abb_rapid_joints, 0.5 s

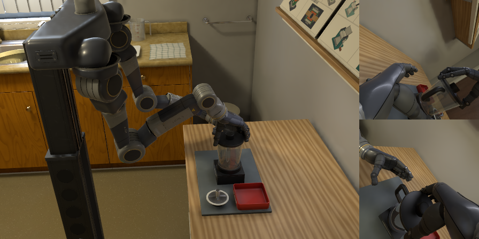R joints -57 24 44 101 -7 -82 -17, 479 -23 179, -1 0 -100, 90 44 -1, 96, tips 16 -10 124, 21 104 125, 4 101 125, -13 98 122, -27 96 106. L joints 21 22 -8 42 98 -81 -27, 505 93 125, -20 -98 0, -98 20 0, 96, tips 15 18 120, 21 -112 121, 4 -112 122, -12 -112 118, -28 -110 99. Torso joints 753. Base. Camera 272 -1165 929, 2 87 -50, 100 -5 -4
T_ROB_R: MoveAbsJ [-56.9,23.6,43.5,101.1,-7.0,-82.4,-16.7], vmax, fine, tool0;
T_ROB_R: g_MoveTo 96.0;
T_ROB_R: Set_thumb [15.5,-10.2,123.6];
T_ROB_R: Set_index [21.0,104.4,124.6];
T_ROB_R: Set_middle [3.8,100.8,125.3];
T_ROB_R: Set_ring [-12.9,98.3,122.0];
T_ROB_R: Set_little [-27.5,96.4,106.0];
T_ROB_L: MoveAbsJ [21.0,21.6,-7.7,42.1,97.9,-80.7,-26.9], vmax, fine, tool0;
T_ROB_L: g_MoveTo 96.0;
T_ROB_L: Set_thumb [14.9,17.9,119.6];
T_ROB_L: Set_index [21.1,-111.8,121.0];
T_ROB_L: Set_middle [4.0,-112.1,122.0];
T_ROB_L: Set_ring [-12.5,-112.4,118.3];
T_ROB_L: Set_little [-28.0,-109.8,98.5];
Set_torso [752.8];
Set_base [0.0,0.0,0.0];

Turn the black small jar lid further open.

T_ROB_R: MoveAbsJ [-33.6,36.2,35.9,81.8,17.0,-107.4,-77.8], vmax, fine, tool0;
T_ROB_R: g_MoveTo 82.5;
T_ROB_R: Set_thumb [15.6,26.7,126.8];
T_ROB_R: Set_index [20.2,81.8,128.9];
T_ROB_R: Set_middle [4.7,87.8,125.2];
T_ROB_R: Set_ring [-12.0,94.4,122.5];
T_ROB_R: Set_little [-27.4,96.4,106.0];
T_ROB_L: MoveAbsJ [21.1,21.6,-7.7,42.4,97.9,-80.8,-26.6], vmax, fine, tool0;
T_ROB_L: Set_thumb [14.9,17.4,119.8];
T_ROB_L: Set_index [20.8,-112.0,120.4];
T_ROB_L: Set_middle [4.0,-111.6,121.9];
T_ROB_L: Set_ring [-12.6,-112.8,118.8];
T_ROB_L: Set_little [-27.9,-110.1,98.8];
Set_torso [751.8];
